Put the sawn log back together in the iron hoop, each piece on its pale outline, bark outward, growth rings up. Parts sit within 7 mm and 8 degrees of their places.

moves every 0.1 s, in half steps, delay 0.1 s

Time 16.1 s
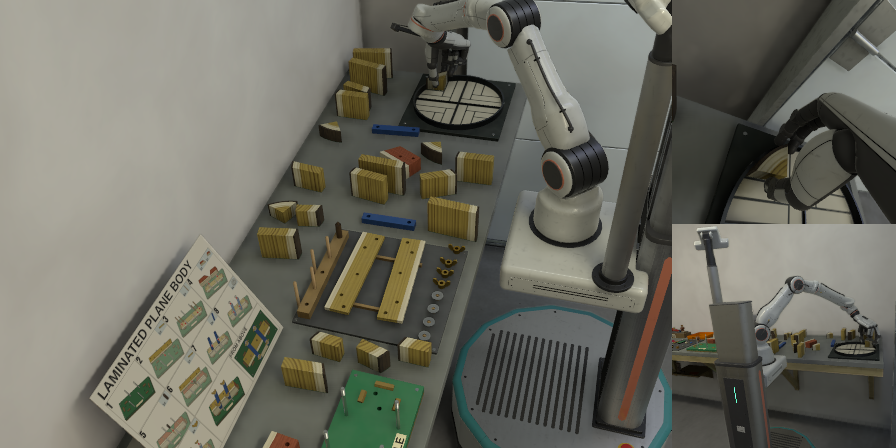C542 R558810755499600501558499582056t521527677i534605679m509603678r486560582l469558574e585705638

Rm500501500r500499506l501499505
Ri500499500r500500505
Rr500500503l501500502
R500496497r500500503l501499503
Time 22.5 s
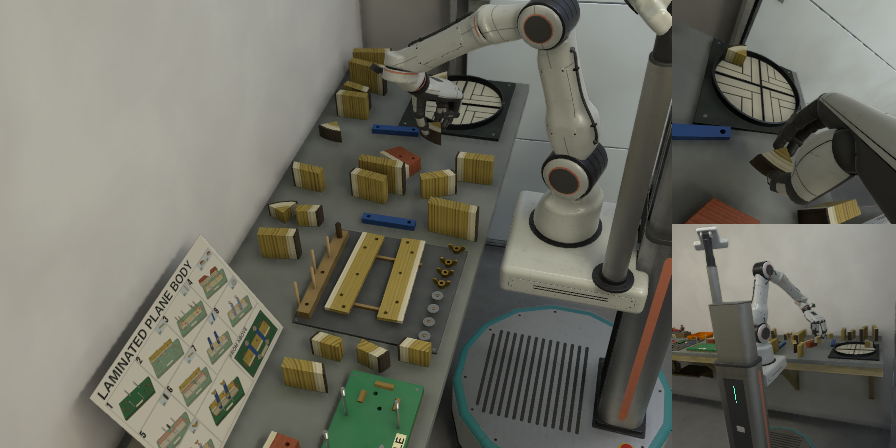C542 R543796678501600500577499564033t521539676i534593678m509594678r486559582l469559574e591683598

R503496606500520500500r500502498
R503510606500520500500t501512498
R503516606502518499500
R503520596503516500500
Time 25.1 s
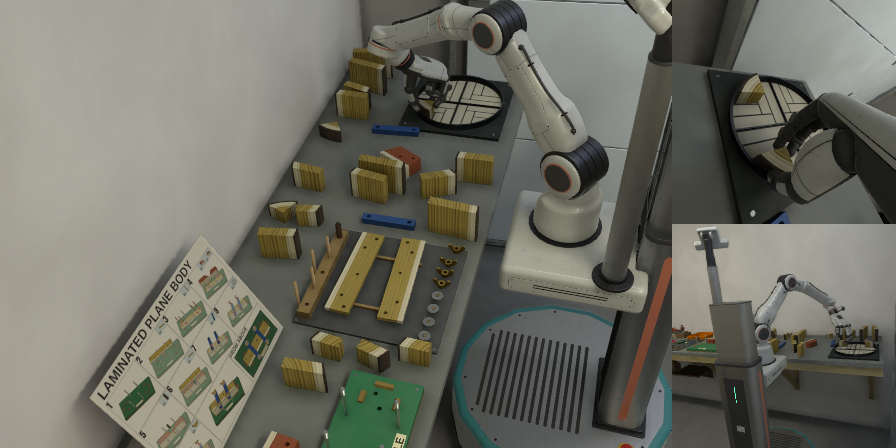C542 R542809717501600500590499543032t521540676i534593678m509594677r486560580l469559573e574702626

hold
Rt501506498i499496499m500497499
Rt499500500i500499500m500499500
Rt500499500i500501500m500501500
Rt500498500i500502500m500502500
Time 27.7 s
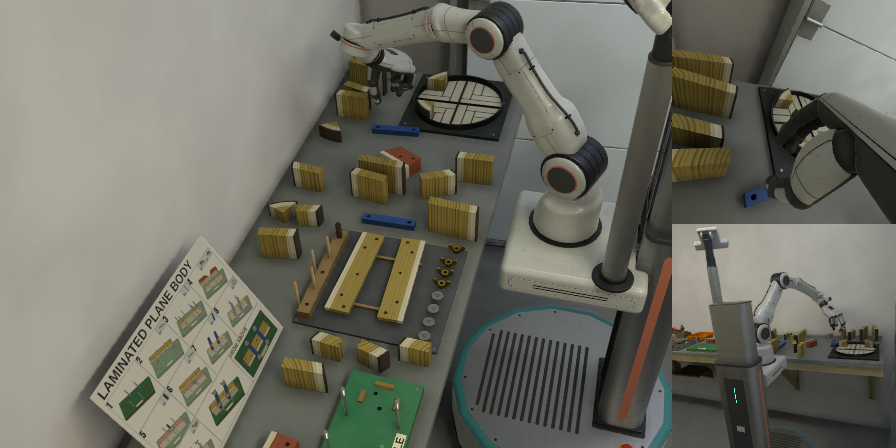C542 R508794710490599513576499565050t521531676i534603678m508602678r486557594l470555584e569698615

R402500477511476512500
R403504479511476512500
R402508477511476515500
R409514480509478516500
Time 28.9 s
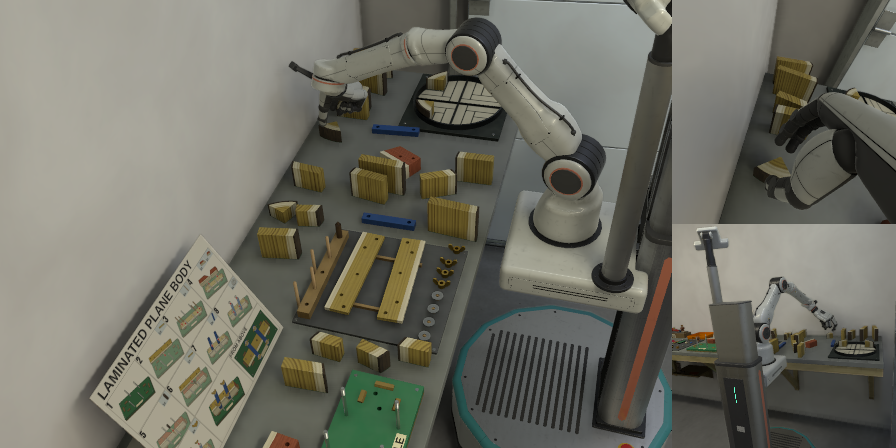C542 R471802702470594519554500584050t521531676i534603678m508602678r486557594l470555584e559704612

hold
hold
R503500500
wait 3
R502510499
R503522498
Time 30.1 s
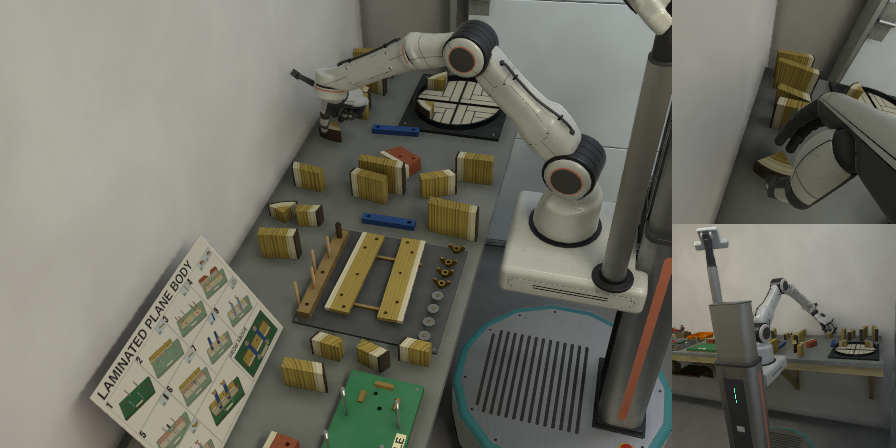C542 R472811702471594519554500584050t521531676i534603678m508602678r486557594l470555584e557707613

R502512499
hold
hold
hold
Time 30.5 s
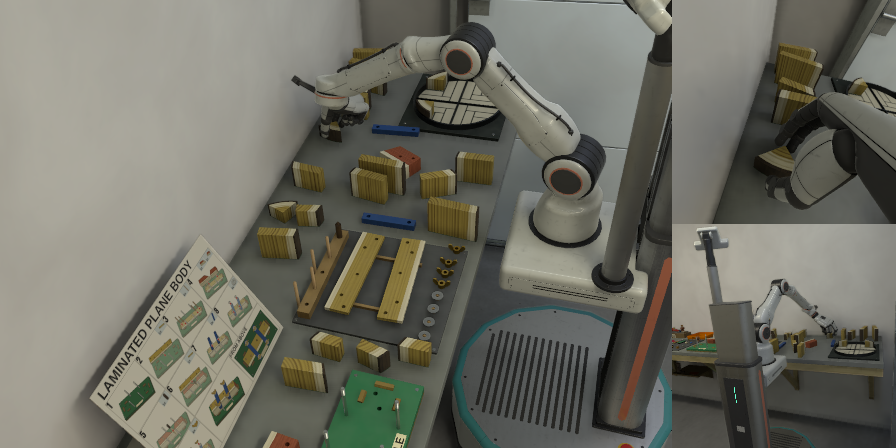C542 R472813702470594519554500584050t521531676i534603678m508602678r486557594l470555584e556707613

Rt500505500i500494500m500495500
Rt500510500i500488500m500489500
Rt500511500i500487500m501488500
Rt500509500i499494500m501495500
Rt500502499i499499499m500499499
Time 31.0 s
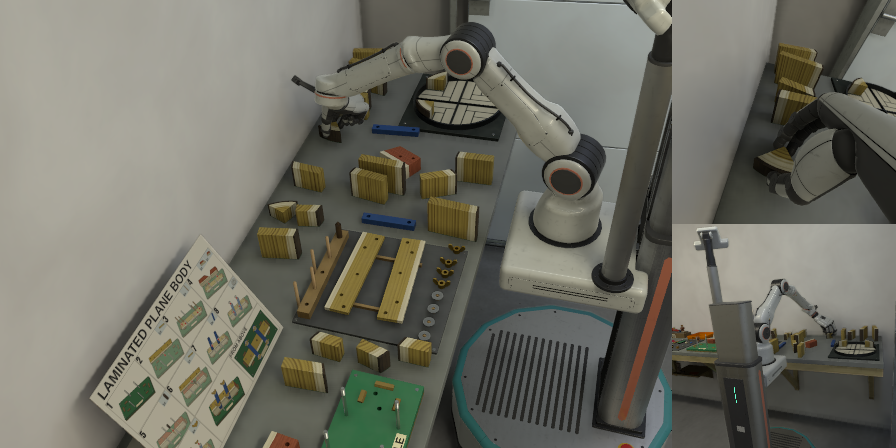C542 R472813702470594519554500584035t521537677i534593679m509594679r486557594l470555584e556707613

Rt501507498i499497498m500497498r500500497l500500498
Rt501511497i499494498m500494497r500500496l501500496
Rr500500496l501501496
R502488499r500500496l501501496
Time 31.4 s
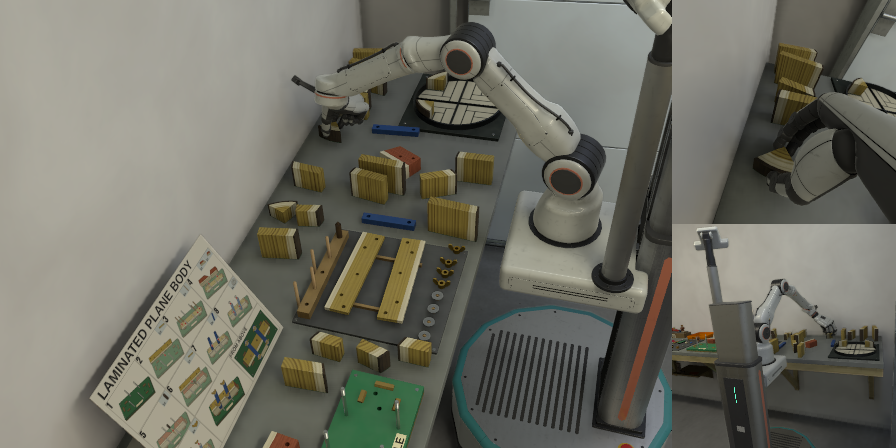C542 R472813702471594519554500584034t522538676i534593678m509594678r486557591l470556581e556707613

R503472500r500500496l501501496
R513448501500498500500r500500496
R529426499500492500500r500501496l500501497
R554422500500486500500r500501496l500501497
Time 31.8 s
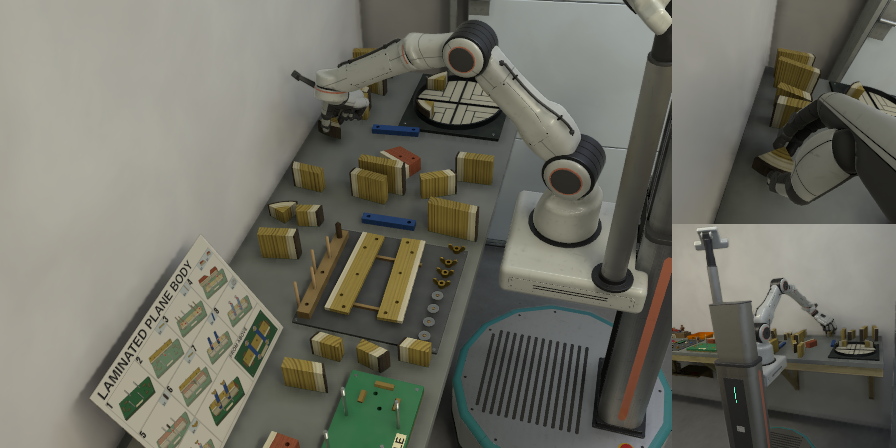C542 R473806702470594519553500585033t522538676i534593678m509594678r486557586l470557577e561702611

R581434503500478500500
R601456503500474500500r499501497l500501497
R610472502500472500500
R613484502500472500500
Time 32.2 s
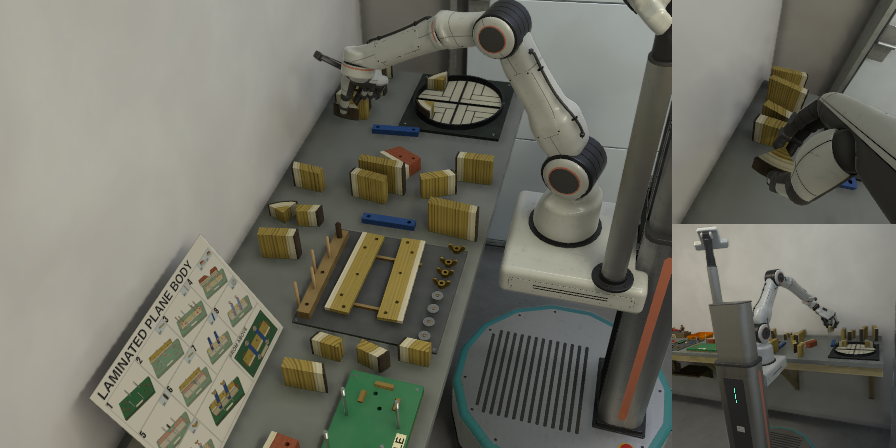C542 R491794703467594514538500592033t522538676i534593678m509594678r486558582l470558573e581688605

R614492504500470500500r500502498l500501499
R613498502500470500500
R610500502500472500500
R596498502499476498500
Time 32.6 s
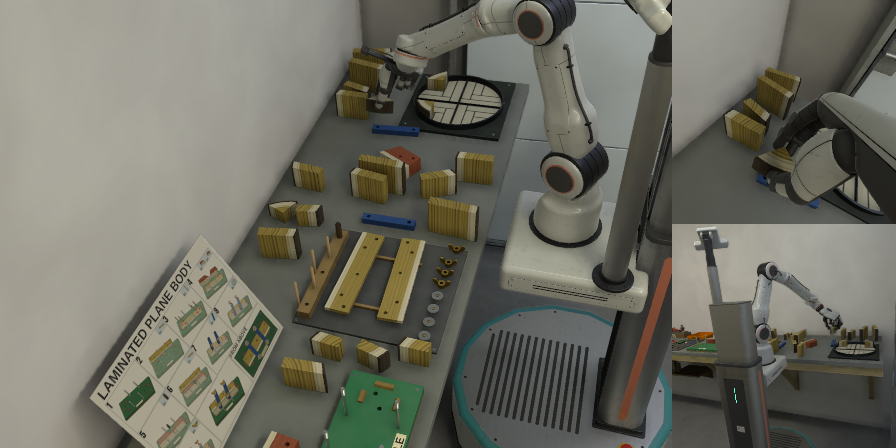C542 R512793703465593507519500598033t522538676i534593678m509594678r486560580l469559572e595682600

R576498502499482498500
R558498502499486498500
R547498500499488498500
R538498502500490500500
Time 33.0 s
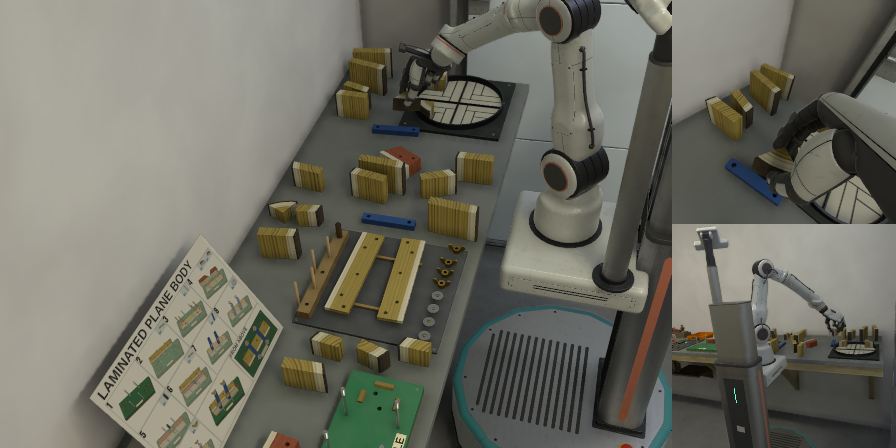C542 R530793704464593500502501600033t522538676i534593678m509594678r486560580l469560572e604680595

R536500501500492500500
R534500500500492500500
R532498499500490500500
R534498500499490498500
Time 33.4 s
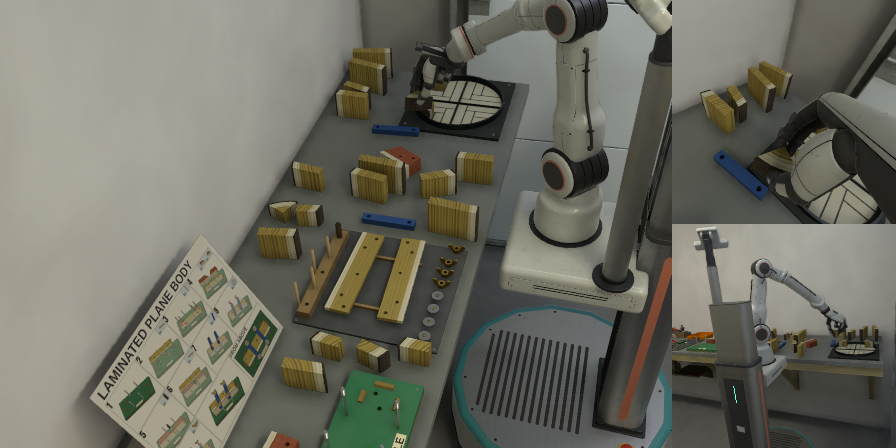C542 R538793704464593498496500600033t522538676i534593678m509594678r486560580l469560572e607679594

R537500500499490498500
R540500501500490500500
R546500502500488500500
R554500500500484500500
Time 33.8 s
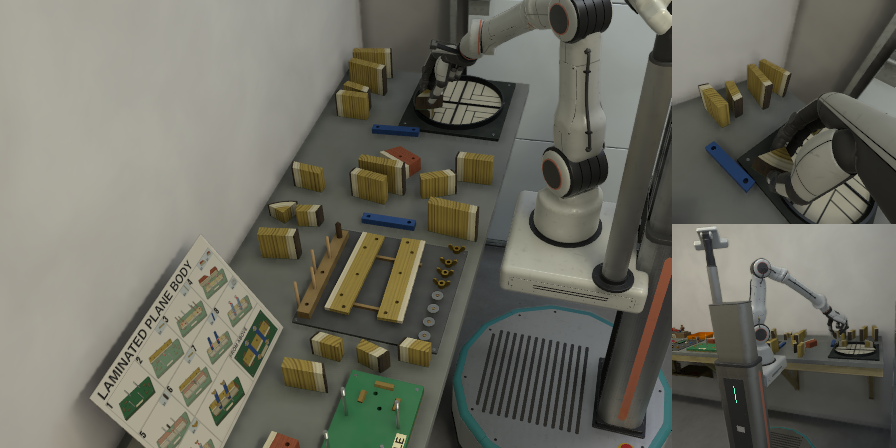C542 R546793704464593495488501599033t522538676i534593678m509594678r486560580l469560572e609679593

R563502501500482500500
R576504502500480500500
R591508503500476500500
R596516502500474500500
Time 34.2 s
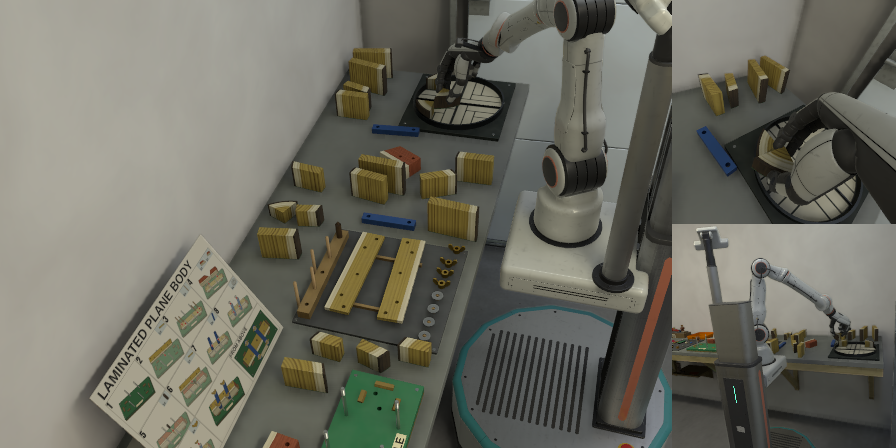C542 R561793705465593490474501597033t522538676i534593678m509594678r486560580l469560572e611679595

R593528502500474500500
R570534501499480498500
R542534499499488498500
R517526500500494497500
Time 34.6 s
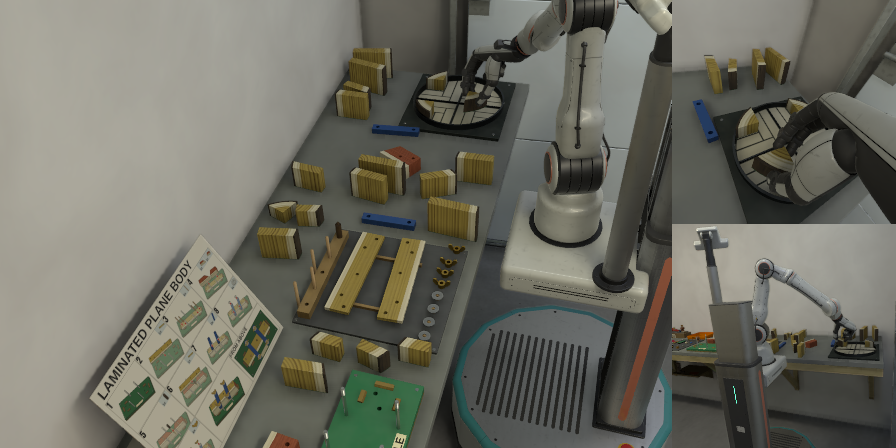C542 R578799705467593484459500591033t522538676i534593678m509594678r486560580l469560572e614681604

R506512498
hold
hold
hold
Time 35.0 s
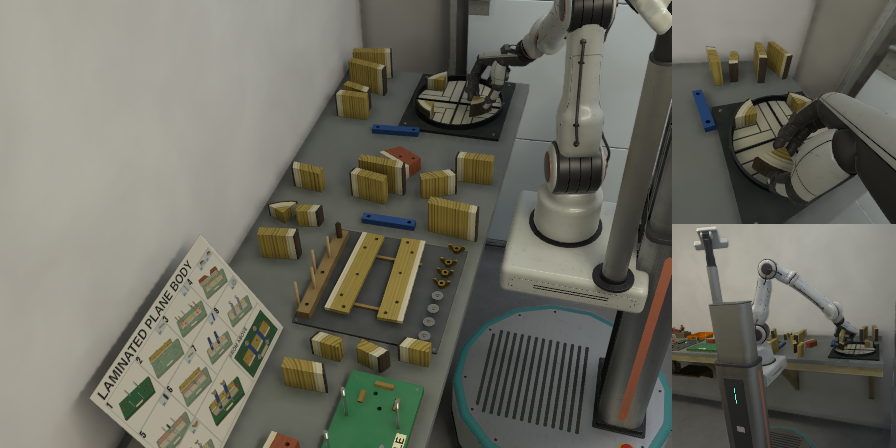C542 R580802705467593484457501590033t522538676i534593678m509594678r486560580l469560572e615682605

R499500498
hold
R497504500503500498500
R497510500505500494500
R498524497
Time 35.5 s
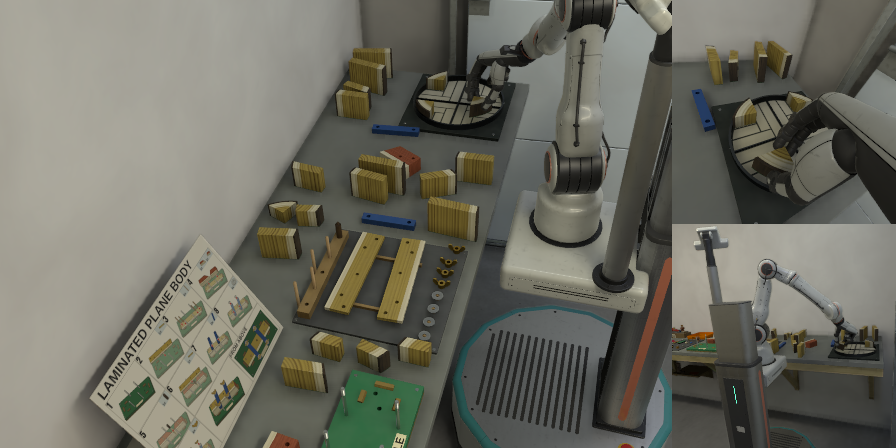C542 R579803705469594485458500591033t522538676i534593678m509594678r486560580l469560572e614682605

R501534494503500498500
R503534490t502511498m499496499r499501499
R505520489
R504508492
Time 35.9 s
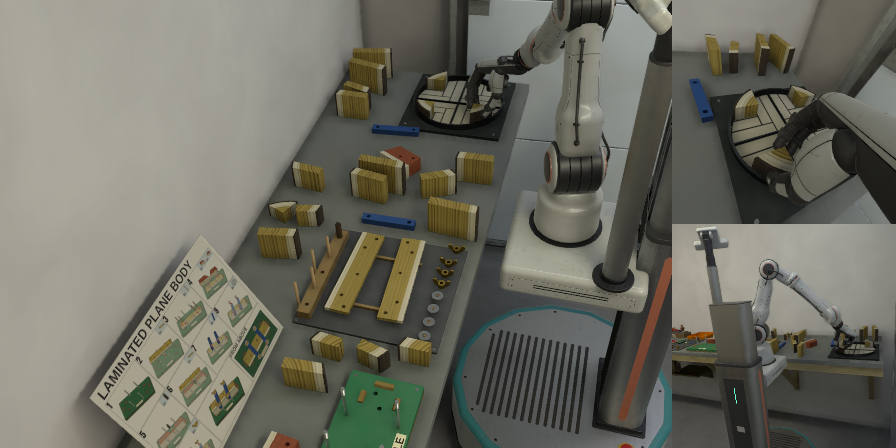C542 R580810704471595487457499590033t522539676i534593678m508594678r486560579l469560572e614682607

hold
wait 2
Rt500505499i499497499m500498499
Rt501500500i500499500m500499500
Rt500499500i500501500m500501500
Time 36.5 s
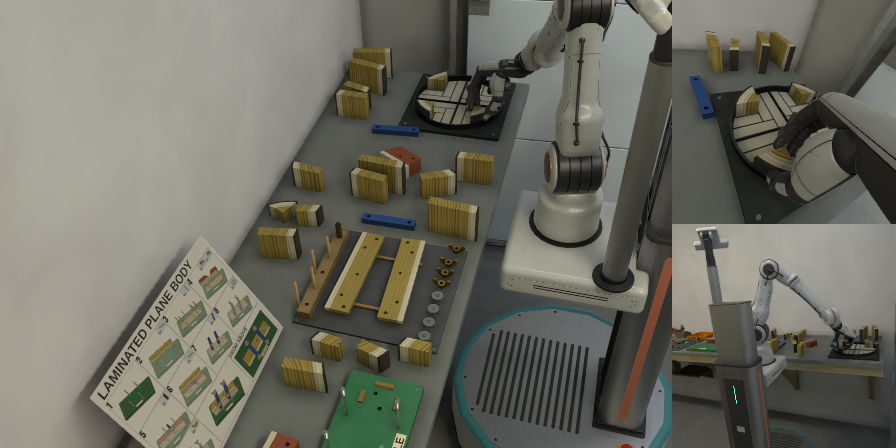C542 R580810704471595487457499590034t522539676i534594678m508594678r485561579l469560572e614682607

Rt500498500i500502500m500502500
Rt500498500i500502500m500503500
Rt500497500i500503500m500503500
Rt500494500i500507500m500506500r500500504l501498505
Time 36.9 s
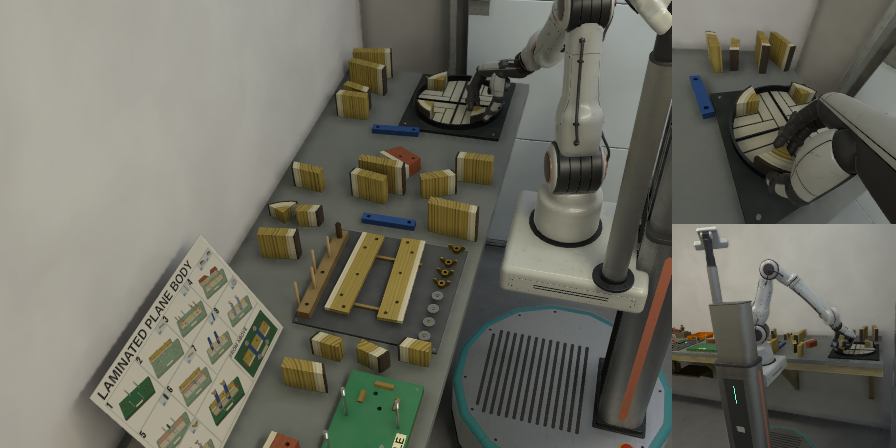C542 R580810704471595487457499590039t522536677i535597679m508597678r485561579l469560572e614682607

Rt499495500i499506500m501505500r500498505l500498504
Rr500497510l501497508
Rl500499505
Ri500500499r500500505l500500504
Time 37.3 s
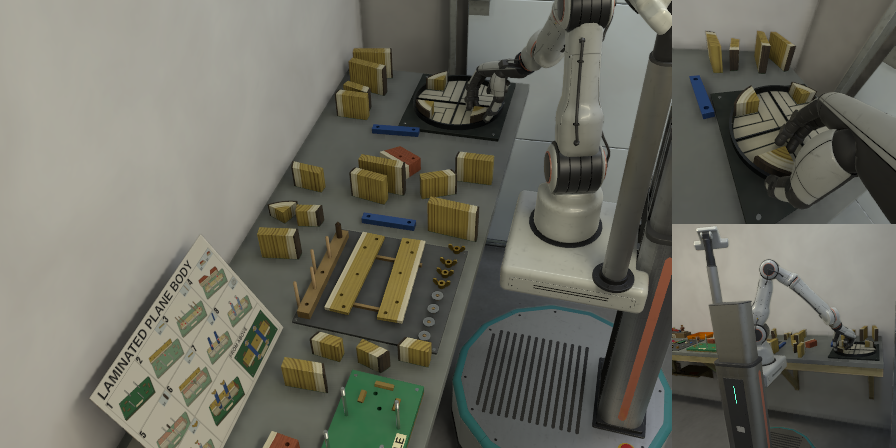C542 R580810704471595487457499590050t521531677i534603679m509602678r486557589l469556580e614682607

R499498498r500500503l501500502
R499496498r500500503l501500502
Rl501500502
R500488500r500500502l501500502
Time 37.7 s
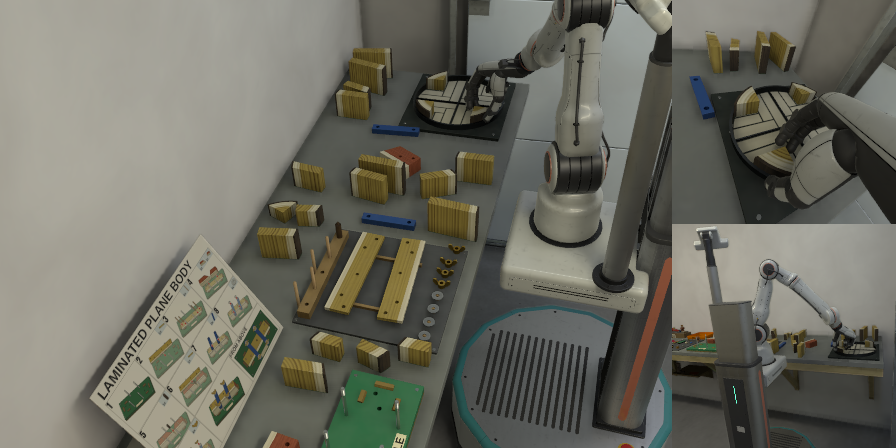C542 R580810704471595487457499590050t521531677i534602678m509602678r486558592l469556583e614682607

R500474500
R488452494500494500500l500499501
R465436486500484497500l500499501
R440438479501476494500
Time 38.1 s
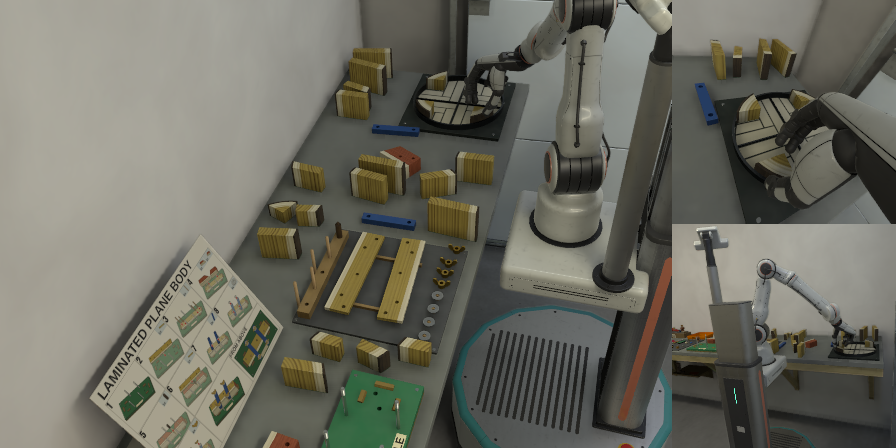C542 R577801702472595486453499588050t521531677i534603678m509602678r486558594l469556584e614681601

R421458473503468493500
R413478469503464493500
R412492467502462496500
R412496467502462496500
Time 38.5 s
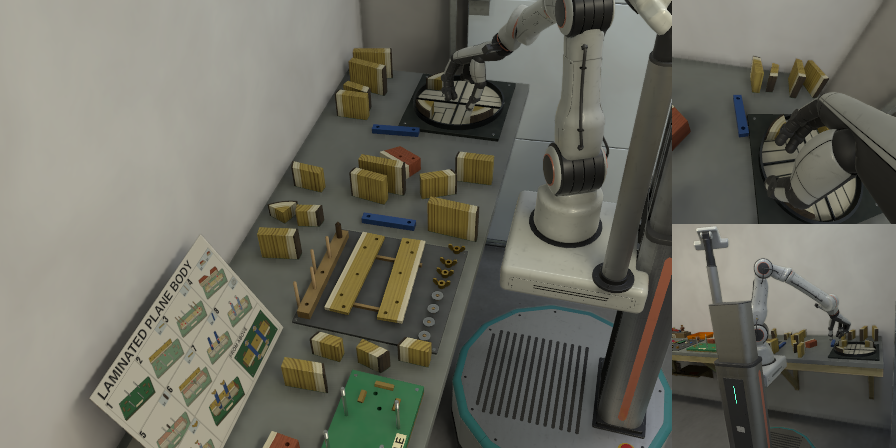C542 R562795697480597483435500576050t521531677i534603678m509602678r486558594l469555585e612680598

R414498466504462495500
R415498465505462496500
R419500463505462496500
R419498463505464496500
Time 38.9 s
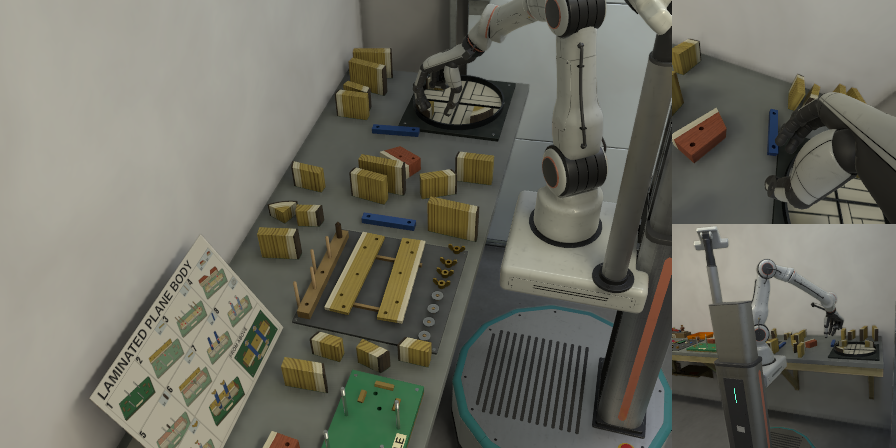C542 R543795688492598482414502551050t521531677i534603678m509602678r486558594l469555585e607681602

R419498463506464498500
R421498463506462498500
R420498462506462498500
R423498462504464499500
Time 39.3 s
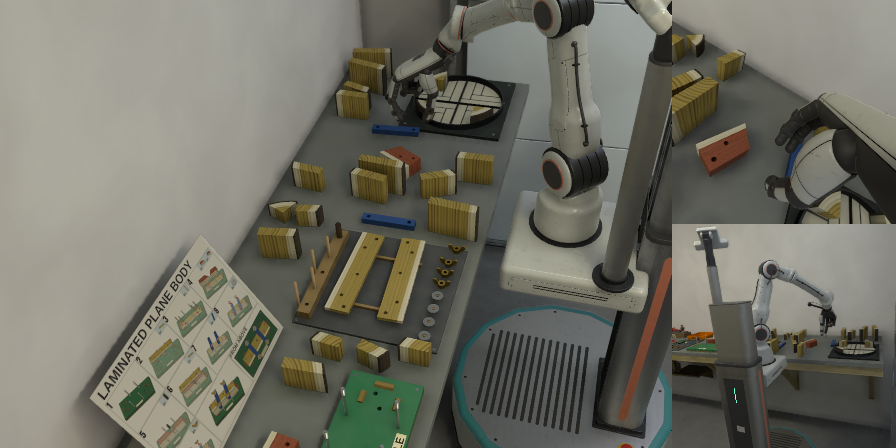C542 R526795680500599485403504525050t521531677i534603678m509602678r486558594l469555585e601683605

R425498461506462501500
R426498460507462500500
R428498458507462500500
R429498457507462503500
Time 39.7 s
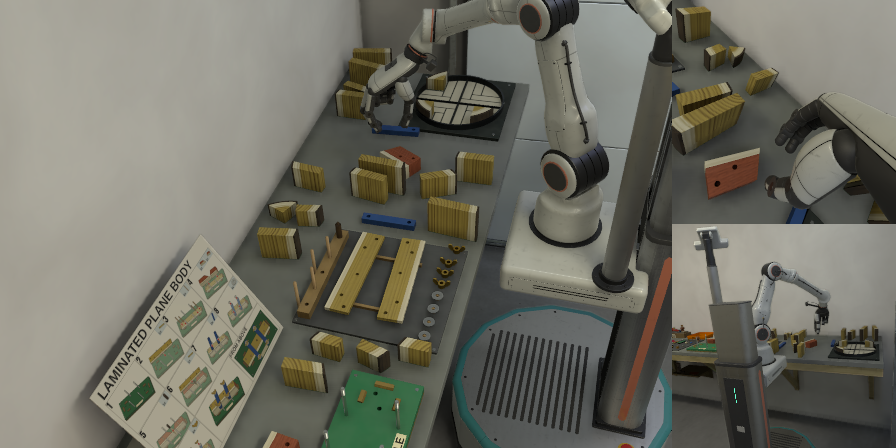C542 R510794672505599491400505497050t521531677i534603678m509602678r486558594l469555585e594685608

R431500459507464503500
R431498456507464503500
R434498457507462503500
R435498458507462503500
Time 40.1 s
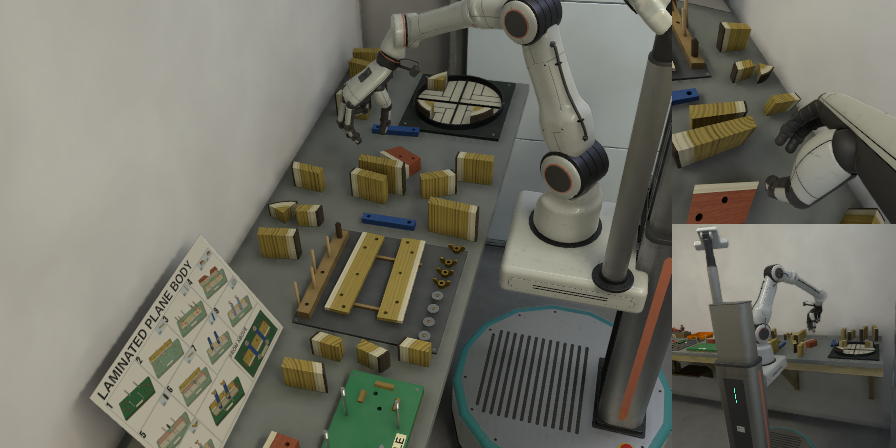C542 R495794663506600498405505469050t521531677i534603678m509602678r486558594l469555585e586688610

R437498457507462503500
R438498456507464503500
R440496455506464505500
R443496455506464505500
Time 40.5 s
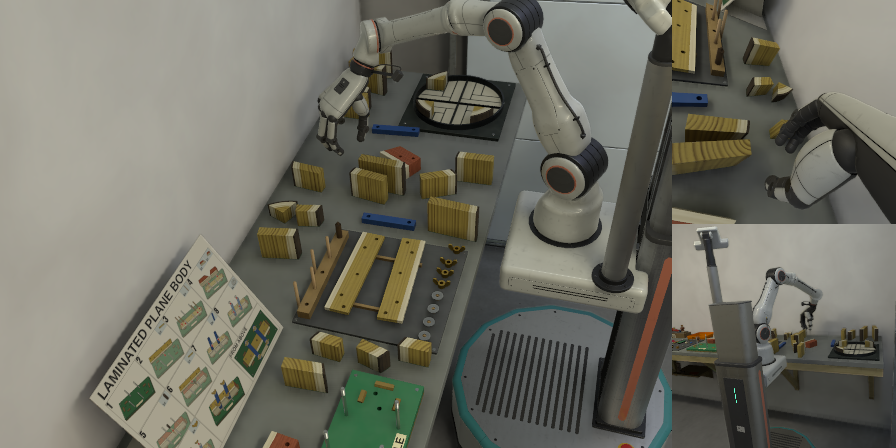C542 R483794655505600505416507447050t521531677i534603678m509602678r486558594l469555585e579691611

R443498455506462505500
R444498454506462505500
R446498456505462506500
R448498456505464506500
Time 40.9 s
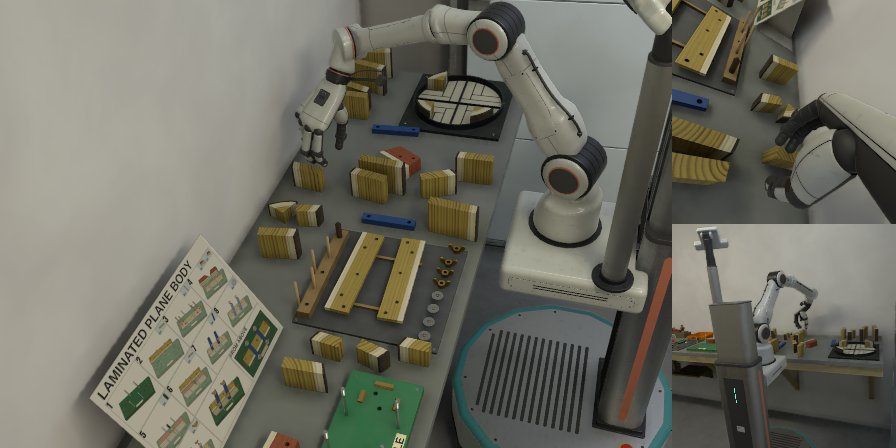C542 R470794645499599511434508425050t521531677i534603678m509602678r486558594l469555585e571695611

R448498456505464506500
R450498455505464506500
R453498455505464506500
R454500457503464508500
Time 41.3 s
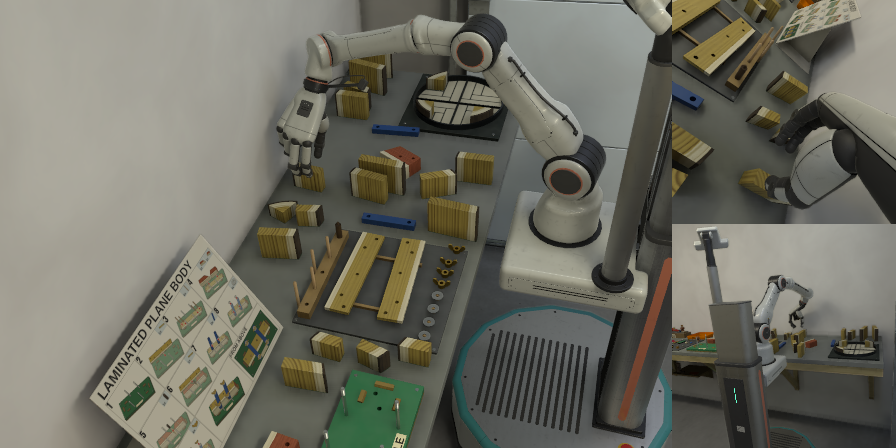C542 R457794635491599514460509409050t521531677i534603678m509602678r486558594l469555585e560703610

R453500455503462508500
R456504456502462506500
R457508455502464506500
R459516458503466508500
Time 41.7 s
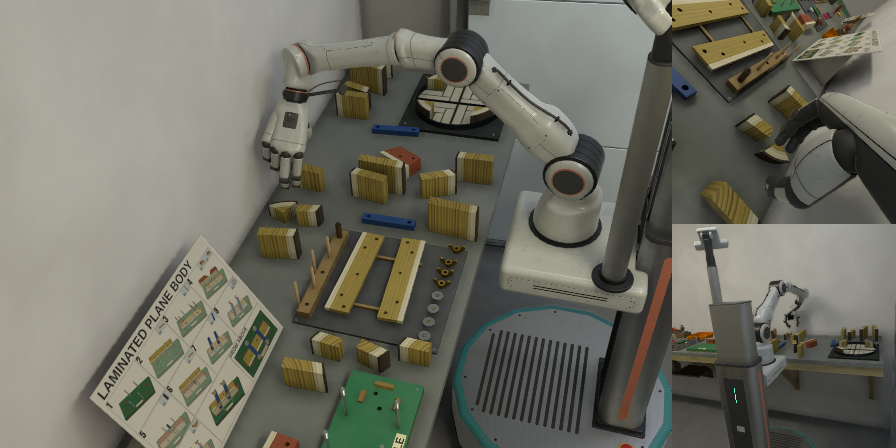C542 R446795625482598512487510401050t521531677i534603678m509602678r486558594l469555585e550711609

R462522458501468509500
R471526467500474507500
R481530481500484503500
R494524492500492503500
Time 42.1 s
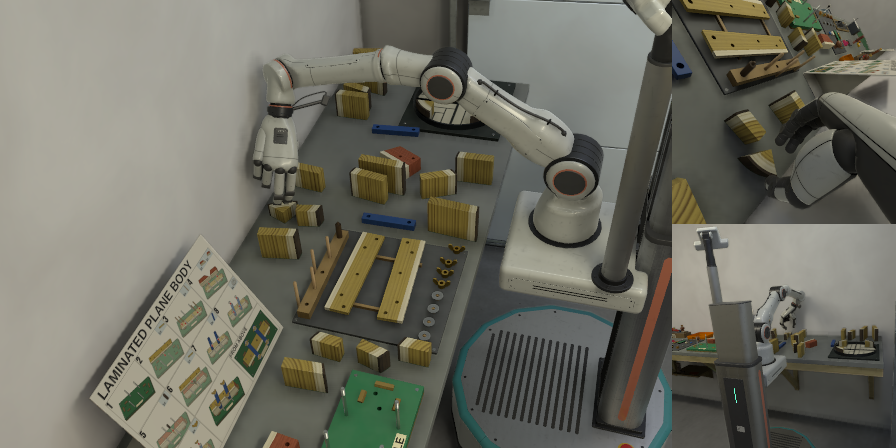C542 R439801617476597509506510401050t521531677i534603678m509602678r486558594l469555585e543720608

R500512497
R502498499
R503496500500500500500
hold
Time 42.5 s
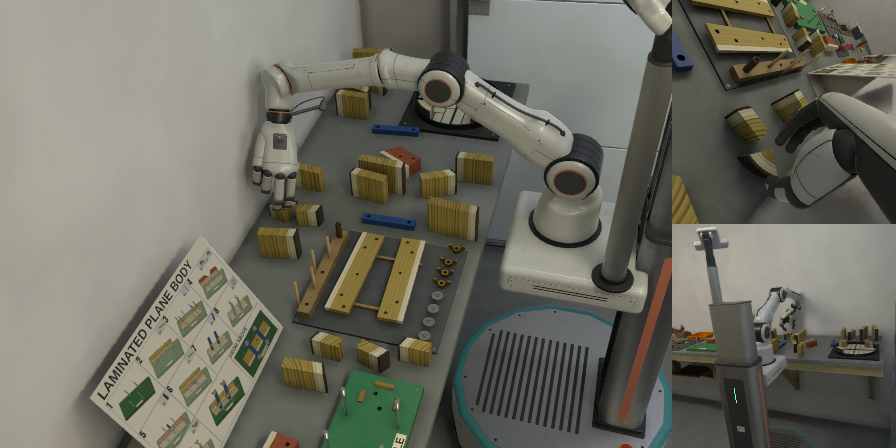C542 R439802617475597508507510401050t521531677i534603678m509602678r486558594l469555585e543720608

hold
R503510500
R503522500
R503534500
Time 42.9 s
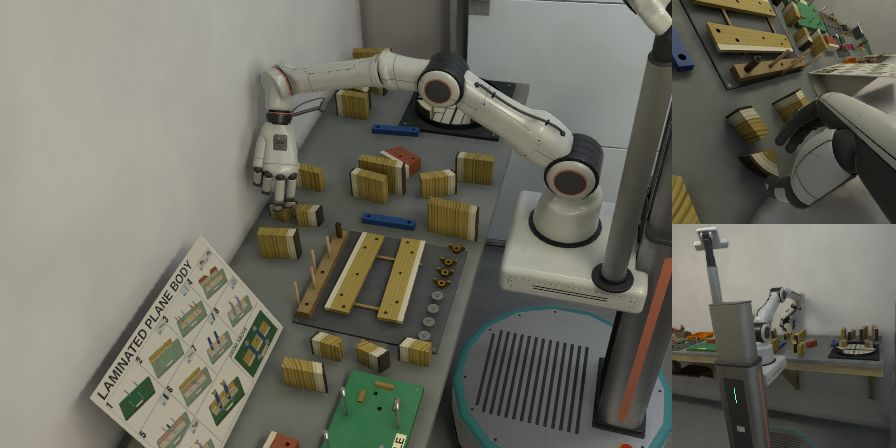C542 R439805617476597508507510401050t521531677i534603678m509602678r486558594l469555585e542721608

R503538500
R503534500
R503524500
R503512500
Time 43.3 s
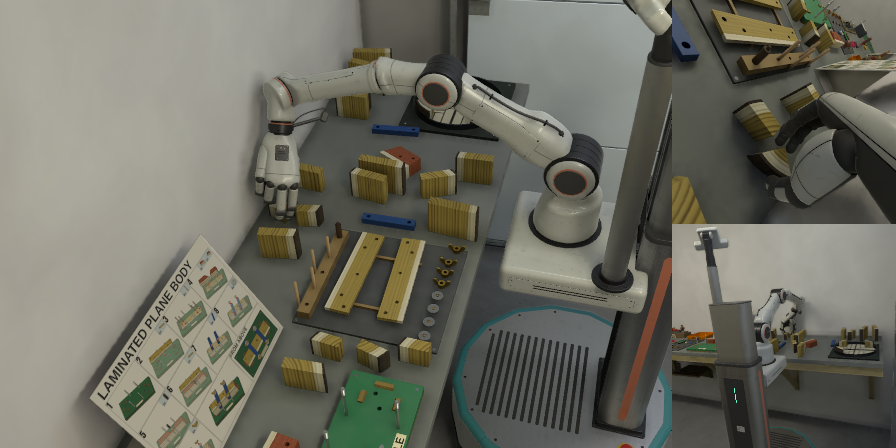C542 R439812617476597508507510401050t521531677i534603678m509602678r486558594l469555585e541723608

hold
hold
hold
Rt500506500i500496500m500495500
Rt500511500i500490500m500489500
